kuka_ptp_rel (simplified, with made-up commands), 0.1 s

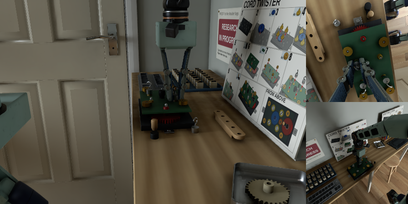R joints -22 26 -15 100 9 55 93, 511 88 64, 0 1 -100, -100 0 0, 17. Torso joints 283. Base. Camera 401 -610 261, 7 95 -30, 100 -8 -2

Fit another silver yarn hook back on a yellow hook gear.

PTP_REL {A1 -0.04, A2 -0.17, A3 -0.02, A4 0.06, A5 -0.03, A6 0.02, A7 0.03}
GRIP(29.9)
